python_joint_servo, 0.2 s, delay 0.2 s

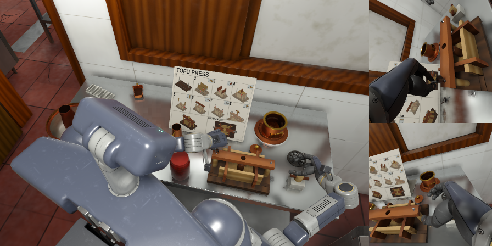R joints 52 48 -32 50 81 -79 -16, 580 -342 200, -4 77 -64, 100 5 0, 53, tips 14 12 124, 24 81 126, 6 81 125, -10 40 66, -22 39 59. L joints 16 37 -72 97 1 -73 15, 510 -17 174, 34 25 -91, -75 66 -10, 0, tips 15 -40 124, 17 -54 125, 6 -45 62, -10 -43 56, -22 -42 51. Torso joints 770. Base. Camera -107 -258 1179, 51 34 -79, 53 -85 -2
right.servo_j([0.903, 0.839, -0.560, 0.881, 1.416, -1.386, -0.285])
right.gripper.move(0.053)
right.move_thumb(0.014, 0.012, 0.124)
right.move_index(0.024, 0.081, 0.126)
right.move_middle(0.006, 0.081, 0.125)
right.move_ring(-0.010, 0.040, 0.066)
right.move_little(-0.022, 0.039, 0.059)
left.servo_j([0.277, 0.651, -1.249, 1.687, 0.024, -1.274, 0.262])
left.gripper.move(0.000)
left.move_thumb(0.015, -0.040, 0.124)
left.move_index(0.017, -0.054, 0.125)
left.move_middle(0.006, -0.045, 0.062)
left.move_ring(-0.010, -0.043, 0.056)
left.move_little(-0.022, -0.042, 0.051)
torso.move(0.770)
base.move(0.000, 0.000, 0.000)

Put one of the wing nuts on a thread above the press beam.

right.servo_j([0.903, 0.838, -0.560, 0.885, 1.415, -1.387, -0.282])
right.gripper.move(0.054)
right.move_thumb(0.015, 0.012, 0.124)
right.move_middle(0.006, 0.080, 0.125)
right.move_ring(-0.010, 0.040, 0.065)
right.move_little(-0.021, 0.039, 0.059)
left.servo_j([0.286, 0.635, -1.256, 1.674, 0.020, -1.254, 0.259])
left.move_thumb(0.017, -0.049, 0.121)
left.move_index(0.018, -0.045, 0.122)
